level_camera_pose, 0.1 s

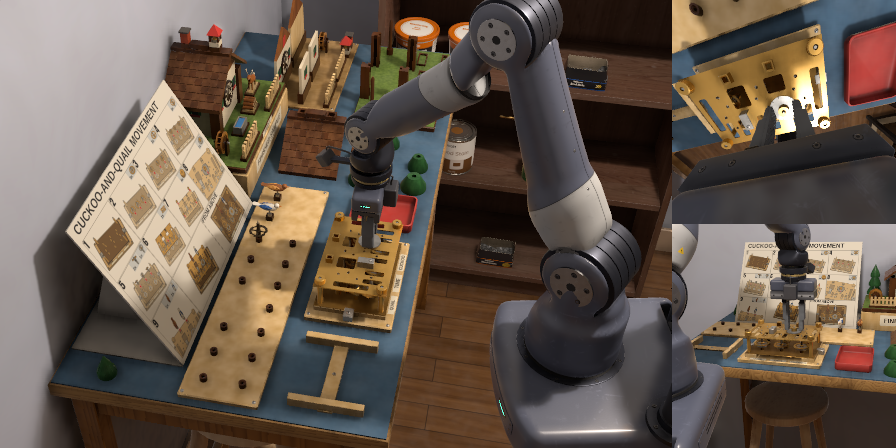R 63 1069 1210, 1 100 0, 18 0 98, 26. Camera 1160, 0 65 76, 100 0 0
R516767552501600500518500598026

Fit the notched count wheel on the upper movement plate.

R514764554501600500520500598026
